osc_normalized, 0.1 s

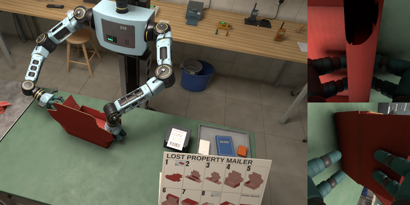R 524 -151 900, 5 92 -39, 2 39 92, 47, tips 19 -33 121, 19 30 121, -19 30 121, -19 -31 121. L 539 143 816, 0 -4 -100, 3 100 -4, 4, tips 19 12 106, 19 -8 104, -19 -8 104, -19 11 107. Base. Camera 1155 529 1882, -65 -19 -74, -33 94 5

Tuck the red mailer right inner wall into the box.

[-0.001, 0.060, 0.008, -0.023, 0.007, 0.001, -0.06, 0.000, -0.014, 0.002, 0.000, 0.021, 0.000, 0.000, 0.021, 0.000, 0.000, -0.020, 0.000, 0.000, 0.000, 0.000, 0.000, 0.000, 0.000, 1.00, 0.000, 0.000, 0.000, 0.000, 0.000, 0.000, 0.000, 0.000, 0.000, 0.000, 0.000, 0.000, 0.000, 0.000, 0.000]
